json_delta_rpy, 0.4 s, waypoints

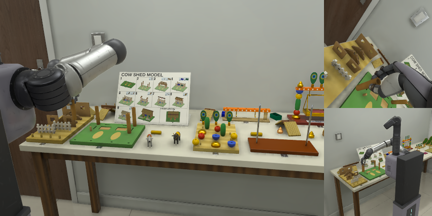R 493 35 952, 2 1 -100, 100 0 2, 10, tips 13 27 104, 20 49 105, 5 51 105, -9 36 47. Base. Camera -568 -608 1296, 93 19 -32, 19 -98 -3

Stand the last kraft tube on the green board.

{"arm": {"position": {"x": 24.9, "y": -62.8, "z": -34.7}, "rotation": {"roll": 0.0, "pitch": -0.4, "yaw": 0.0}, "grip": 0.00, "thumb": {"thumb_x": 1.0, "thumb_y": 13.8, "thumb_z": -4.3}, "index": {"index_x": -0.6, "index_y": -6.6, "index_z": -2.1}, "middle": {"middle_x": -0.2, "middle_y": -7.6, "middle_z": -3.1}, "ring": {"ring_x": 0.0, "ring_y": 0.0, "ring_z": -0.1}}, "base": {"forward": -0.1, "left": -0.1, "turn_left": 0.0}}
